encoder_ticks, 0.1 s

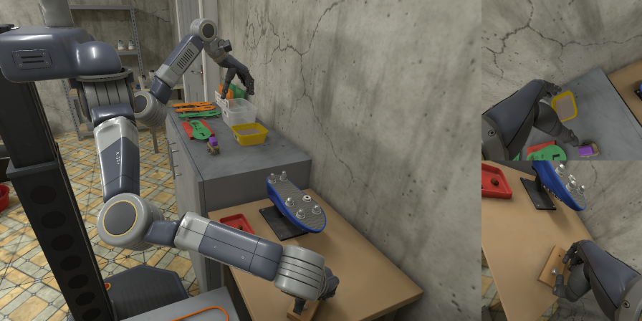R joints 92 59 -65 45 87 -76 -82, 350 -630 50, -1 0 -100, 92 40 -1, 15, tips 17 26 107, 17 68 107, 6 44 74, -10 40 66, -22 39 59. L joints -64 76 41 82 -62 -97 -1, 521 -50 363, 0 0 -100, -100 0 0, 96, tips 15 12 123, 21 -106 124, 4 -106 125, -13 -107 122, -28 -104 102. Torso joints 602. Base. Camera 23 -895 608, 46 76 -47, 86 -52 0
3092,2716,1313,2561,3043,1179,1117,15,17,26,107,17,68,107,6,44,74,-10,40,66,-22,39,59,1325,2915,2516,2984,1347,946,2039,96,15,12,123,21,-106,124,4,-106,125,-13,-107,122,-28,-104,102,602,0,0,2048

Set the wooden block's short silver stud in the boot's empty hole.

3084,2703,1325,2530,3051,1189,1081,15,17,26,107,17,68,108,6,44,74,-10,41,65,-21,39,59,1325,2915,2516,2983,1347,946,2040,96,15,12,123,21,-106,124,4,-106,125,-13,-107,122,-28,-104,102,602,0,0,2048
